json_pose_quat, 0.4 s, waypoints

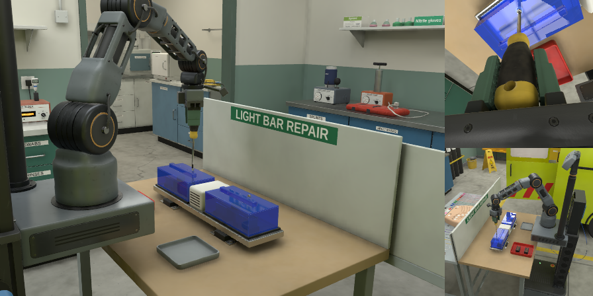R 482 224 271, 0 1 -100, -37 -93 -1, 33. Base. Camera -241 -951 513, 57 79 -23, 81 -58 2
{"arm": {"position": [0.482, 0.224, 0.271], "rotation": [0.003, -0.982, 0.189, -0.001], "gripper": 0.033}, "base": [0.000, 0.000, 0.000]}

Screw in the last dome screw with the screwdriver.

{"arm": {"rotation": [0.003, -0.959, -0.285, 0.000], "gripper": 0.016}}
